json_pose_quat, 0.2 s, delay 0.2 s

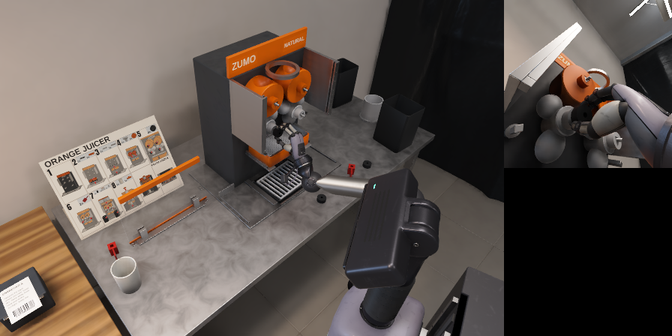R 533 -457 1023, 96 -27 0, -8 -27 96, 27, tips 13 17 105, 19 56 105, 5 57 105, -9 37 46. Base. Camera 74 435 1775, 40 -62 -68, -85 -53 0
{"arm": {"position": [0.533, -0.457, 1.023], "rotation": [0.499, 0.618, 0.342, 0.501], "gripper": 0.027, "thumb": [0.013, 0.017, 0.105], "index": [0.019, 0.056, 0.105], "middle": [0.005, 0.057, 0.105], "ring": [-0.009, 0.037, 0.046]}, "base": [0.000, 0.000, 0.000]}

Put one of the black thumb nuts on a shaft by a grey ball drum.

{"arm": {"position": [0.534, -0.459, 1.020], "rotation": [0.190, 0.707, -0.008, 0.682], "gripper": 0.012, "thumb": [0.016, 0.046, 0.095], "index": [0.018, 0.044, 0.101], "middle": [0.005, 0.045, 0.100], "ring": [-0.009, 0.036, 0.047]}, "base": [0.000, 0.000, -0.001]}
